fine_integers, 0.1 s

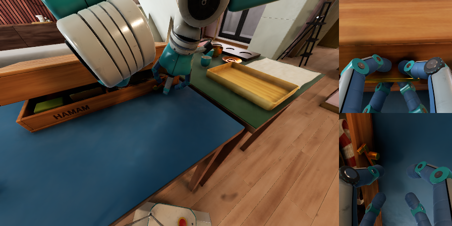R 468 57 70, 32 28 -90, -95 13 -30, 42, tips 0 -28 123, 28 0 123, 0 27 123, -28 0 123. L 433 206 111, 68 55 -49, 72 -35 60, 9, tips 0 14 120, 16 0 122, 0 -8 124, -8 0 124. Base. Head 8 45. Camera 158 11 252, 70 10 -71, 14 -99 0
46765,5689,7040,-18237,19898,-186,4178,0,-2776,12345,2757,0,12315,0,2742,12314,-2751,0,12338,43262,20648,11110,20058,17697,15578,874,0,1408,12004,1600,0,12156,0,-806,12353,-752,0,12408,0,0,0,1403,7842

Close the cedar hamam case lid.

46769,5748,7070,-18237,19895,-200,4137,0,-2702,12269,2790,0,12324,0,2736,12347,-2743,0,12371,42872,20461,8813,19712,17598,15959,0,0,607,11610,-899,-400,10704,0,2101,9948,2347,-300,9758,2,-1,4,1401,7841
